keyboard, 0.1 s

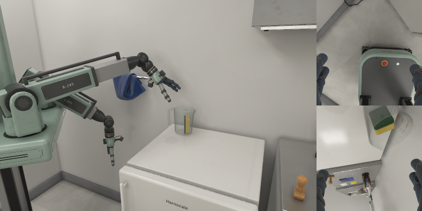R 76 278 1115, 68 72 -13, 37 -18 91, 126, tips 0 -76 146, 12 74 147, -12 74 146. L -306 714 1210, 0 100 0, 30 0 -95, 126, tips 0 75 145, 12 -74 147, -12 -74 147. Camera 1379, 0 29 96, 100 1 0

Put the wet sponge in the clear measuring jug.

esc
